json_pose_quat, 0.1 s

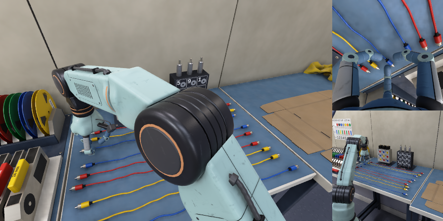R 509 304 39, -1 5 -100, -36 93 5, 27, tips 0 -21 133, 19 11 133, -19 11 133. Base. Head -18 38. Camera 77 184 488, 75 -24 -62, -31 -95 0
{"arm": {"position": [0.509, 0.304, 0.039], "rotation": [0.002, 0.184, -0.983, -0.024], "gripper": 0.027, "thumb": [0.000, -0.021, 0.133], "index": [0.019, 0.011, 0.133], "middle": [-0.019, 0.011, 0.133]}, "base": [0.000, 0.000, 0.000], "head": [-0.314, 0.664]}

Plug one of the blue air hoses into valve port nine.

{"arm": {"position": [0.509, 0.304, 0.030], "rotation": [-0.001, 0.183, -0.983, -0.026], "thumb": [0.000, -0.022, 0.133]}}
